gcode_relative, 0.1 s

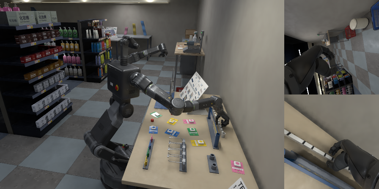R 493 -632 26, -7 18 -98, 75 -64 -17, 27, tips 15 25 124, 23 68 125, 6 68 125, -10 40 66, -21 39 60. L 683 348 353, 2 80 -60, -100 1 -3, 34, tips 15 -22 124, 24 -71 125, 7 -71 126, -10 -40 66, -22 -39 59. Base. Camera -722 -1359 827, 51 76 -40, 83 -55 1

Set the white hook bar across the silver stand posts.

T1 G91 G1 X6.5 Y6.9 Z-0.2 A-0.8 B0.4 C-0.2 S28.0
T2 G91 G1 X0.0 Y0.0 Z0.0 A0.0 B0.0 C0.0 S34.4
